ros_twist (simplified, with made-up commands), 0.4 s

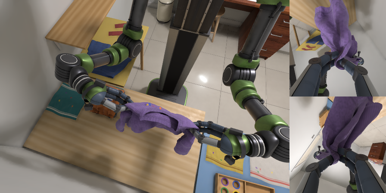R 573 -156 596, -6 87 -49, -77 -35 -53, 0, tips 0 -8 146, 12 7 147, -12 7 148. L 581 83 588, -18 -84 -50, 74 -45 49, 0, tips 0 5 147, 12 -6 148, -12 -7 147. Base. Camera 727 -52 1081, -39 -11 -91, -30 95 1

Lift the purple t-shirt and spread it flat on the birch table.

right_twist: {linear: {x: 0.004, y: 0.000, z: 0.001}, angular: {x: 0.00, y: 0.01, z: -0.05}}
right_gripper: {position: 0.000}
right_thumb: {thumb_x: 0.000, thumb_y: 0.000, thumb_z: 0.000}
right_index: {index_x: 0.000, index_y: 0.000, index_z: 0.000}
right_middle: {middle_x: 0.000, middle_y: 0.000, middle_z: 0.000}
left_twist: {linear: {x: 0.003, y: 0.005, z: 0.019}, angular: {x: 0.03, y: -0.05, z: -0.02}}
left_gripper: {position: 0.000}
left_thumb: {thumb_x: 0.000, thumb_y: 0.000, thumb_z: 0.000}
left_index: {index_x: 0.000, index_y: 0.000, index_z: 0.000}
left_middle: {middle_x: 0.000, middle_y: 0.000, middle_z: 0.000}
cmd_vel: {linear: {x: 0.000, y: 0.000}, angular: {z: 0.000}}
